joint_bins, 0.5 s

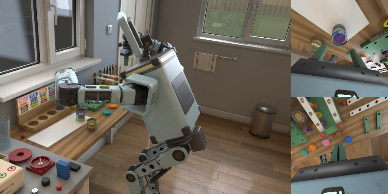R joints 156 71 -104 110 -73 103 -130, 438 -390 255, 0 0 -100, -17 -99 0, 3. L joints 125 44 -93 102 -69 86 -99, 470 172 121, -26 -21 -94, 42 -90 8, 74. Torso joints 340. Base. Camera -396 1418 832, 31 -87 -39, -92 -37 9

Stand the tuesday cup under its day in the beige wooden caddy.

128 128 128 128 128 128 128 15 142 124 116 161 81 123 142 171 128 128 128 128
